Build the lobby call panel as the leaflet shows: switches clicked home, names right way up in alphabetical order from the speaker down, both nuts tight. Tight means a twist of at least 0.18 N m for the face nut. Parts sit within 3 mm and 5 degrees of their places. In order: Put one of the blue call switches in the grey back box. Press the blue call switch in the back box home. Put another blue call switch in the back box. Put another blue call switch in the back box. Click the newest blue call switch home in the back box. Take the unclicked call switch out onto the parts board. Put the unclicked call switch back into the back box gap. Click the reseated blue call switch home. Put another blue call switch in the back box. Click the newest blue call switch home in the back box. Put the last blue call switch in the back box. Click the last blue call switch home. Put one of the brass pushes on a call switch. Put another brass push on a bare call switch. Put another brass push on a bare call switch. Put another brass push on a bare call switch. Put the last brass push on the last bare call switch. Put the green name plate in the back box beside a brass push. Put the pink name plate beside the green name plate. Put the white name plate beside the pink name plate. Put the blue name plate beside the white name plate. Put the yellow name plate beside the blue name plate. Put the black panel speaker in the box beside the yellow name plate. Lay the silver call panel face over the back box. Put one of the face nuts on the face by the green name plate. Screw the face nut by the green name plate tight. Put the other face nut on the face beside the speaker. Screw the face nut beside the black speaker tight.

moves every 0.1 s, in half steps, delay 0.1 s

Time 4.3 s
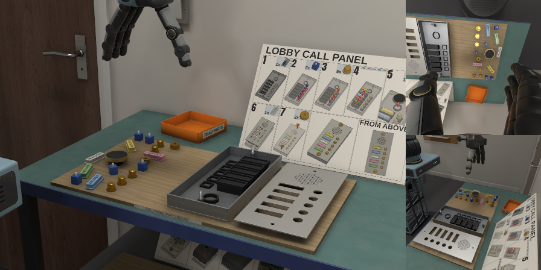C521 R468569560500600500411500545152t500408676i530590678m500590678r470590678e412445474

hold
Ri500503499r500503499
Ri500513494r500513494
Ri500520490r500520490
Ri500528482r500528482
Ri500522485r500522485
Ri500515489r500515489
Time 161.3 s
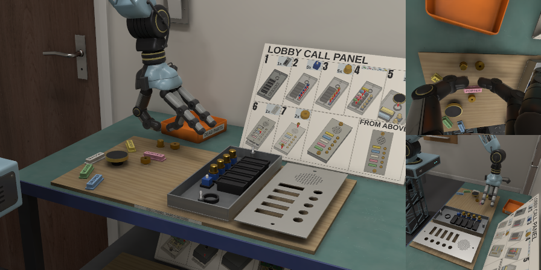C521 R472627594512599493588486455016t500479658i530625657m500519661r470625657e412477533

R493512511
R498506502
hold
hold
hold
R502504500
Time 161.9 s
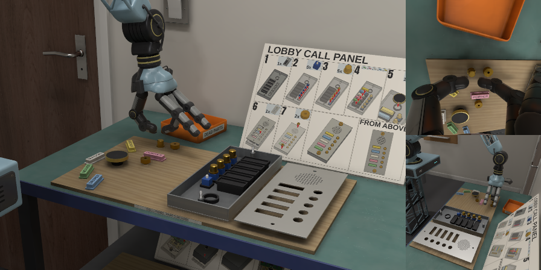C521 R470629597513599493588485454016t500479658i530625657m500519661r470625657e411480536

R500510500
R500516502
R500520502
R500520500
R500520500
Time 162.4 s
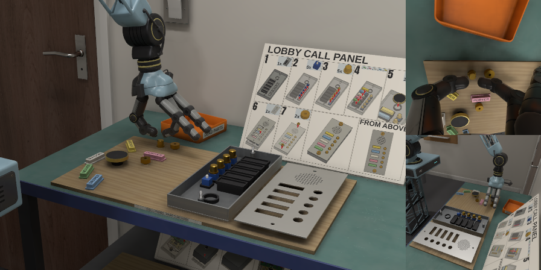C521 R470633598513599493588485454016t500479658i530625657m500519661r470625657e411482537

R500514500
R500508500
hold
R500500500
hold
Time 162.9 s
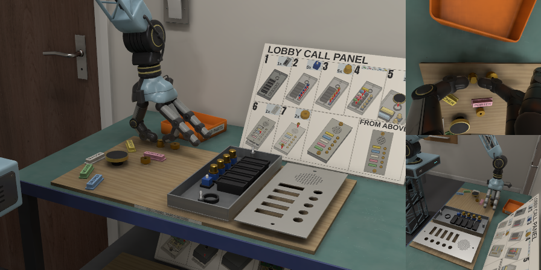C521 R470636598513599493588486454016t500479658i530625657m500519661r470625657e412484539

hold
Rt500502500m500497500
Rt500505500m500494500
hold
Rt500505500m500498499
Rt500500499m500497498
Rt500501498i500496503m500495497r500495504
Ri500493506r500493506
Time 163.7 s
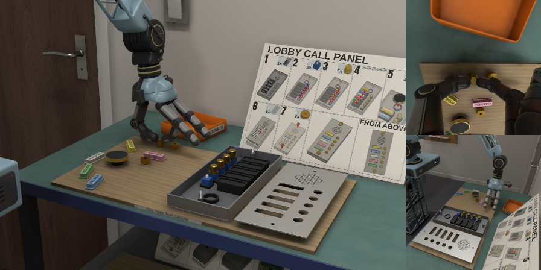C521 R470636598513599493588486454010t500482659i530625657m500516661r470625657e412484539

R500494500t500502499i500493506m500495498r500493506
R502484498i500492506r500492506
R508468485i500492506r500492506
R515454472r500493505
R524446451500500502500i500493504r500493505
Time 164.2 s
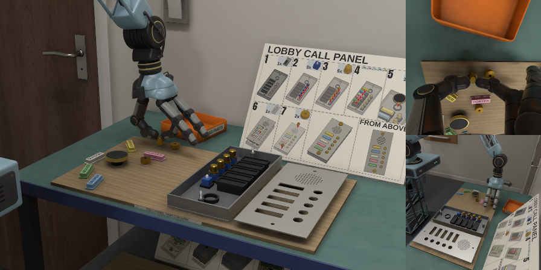C521 R471634597513599493588485454009t500482658i530616664m500514660r470616664e411481536

R534448432
R544462414500500502500
R551478405500500504500i500497502
R555490399500500504500
R554496395500500504500
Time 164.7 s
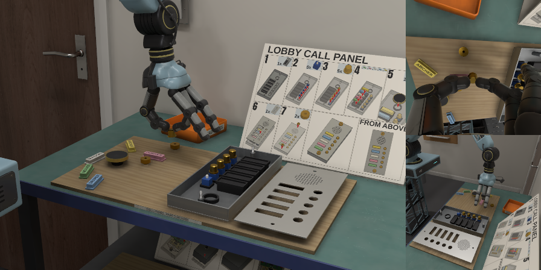C521 R479622580512599494588487454009t500482658i530607669m500514660r470608670e416470522

R554500395
R554500397500500502500
R553504399500500504500
R549508406e547490452
R541516423500502502500
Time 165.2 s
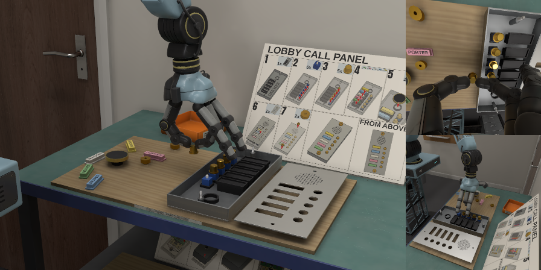C521 R494621548508600496589491455009t500482658i530605671m500514660r470607670e427464508

R530520444
R516518468
R506512485
R502506496
R500502500
